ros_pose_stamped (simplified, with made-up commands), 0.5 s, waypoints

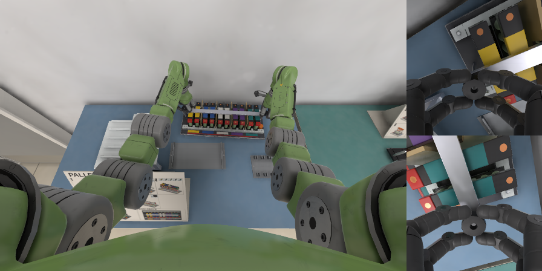R 616 -331 100, -1 0 -100, 94 -34 -1, 5, tips 19 -10 129, 18 11 130, -18 9 129, -18 -10 130. L 644 101 102, 1 1 -100, -50 -87 -1, 7, tips 18 11 131, 18 -12 131, -18 -9 131, -18 9 131. Base. Head 0 62. Camera 101 -2 823, 47 0 -88, 0 -100 0
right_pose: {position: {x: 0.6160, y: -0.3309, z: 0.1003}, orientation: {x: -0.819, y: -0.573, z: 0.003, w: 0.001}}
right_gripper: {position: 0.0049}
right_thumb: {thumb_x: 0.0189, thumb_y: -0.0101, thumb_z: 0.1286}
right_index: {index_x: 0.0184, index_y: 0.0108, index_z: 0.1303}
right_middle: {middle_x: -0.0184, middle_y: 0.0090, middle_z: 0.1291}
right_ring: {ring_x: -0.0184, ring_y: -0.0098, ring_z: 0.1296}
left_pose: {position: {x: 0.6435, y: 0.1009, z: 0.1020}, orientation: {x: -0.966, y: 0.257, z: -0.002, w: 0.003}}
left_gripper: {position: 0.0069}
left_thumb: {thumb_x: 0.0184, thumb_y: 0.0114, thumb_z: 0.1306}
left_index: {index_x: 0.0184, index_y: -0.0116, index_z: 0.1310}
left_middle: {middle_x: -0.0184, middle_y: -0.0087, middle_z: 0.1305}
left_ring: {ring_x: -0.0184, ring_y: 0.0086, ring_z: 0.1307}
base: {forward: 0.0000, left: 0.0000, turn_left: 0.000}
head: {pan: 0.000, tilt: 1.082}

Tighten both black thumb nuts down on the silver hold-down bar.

right_pose: {position: {x: 0.6155, y: -0.3299, z: 0.1010}, orientation: {x: -0.914, y: -0.405, z: 0.004, w: 0.003}}
right_gripper: {position: 0.0229}
right_thumb: {thumb_x: 0.0189, thumb_y: -0.0193, thumb_z: 0.1305}
right_index: {index_x: 0.0184, index_y: 0.0190, index_z: 0.1310}
right_middle: {middle_x: -0.0184, middle_y: 0.0187, middle_z: 0.1309}
right_ring: {ring_x: -0.0184, ring_y: -0.0195, ring_z: 0.1305}
left_pose: {position: {x: 0.6433, y: 0.1021, z: 0.1010}, orientation: {x: -0.899, y: 0.438, z: -0.004, w: -0.001}}
left_gripper: {position: 0.0168}
left_thumb: {thumb_x: 0.0185, thumb_y: 0.0175, thumb_z: 0.1310}
left_index: {index_x: 0.0184, index_y: -0.0175, index_z: 0.1311}
left_middle: {middle_x: -0.0184, middle_y: -0.0153, middle_z: 0.1304}
left_ring: {ring_x: -0.0184, ring_y: 0.0148, ring_z: 0.1306}
base: {forward: -0.0001, left: 0.0000, turn_left: 0.000}
head: {pan: 0.003, tilt: 1.081}
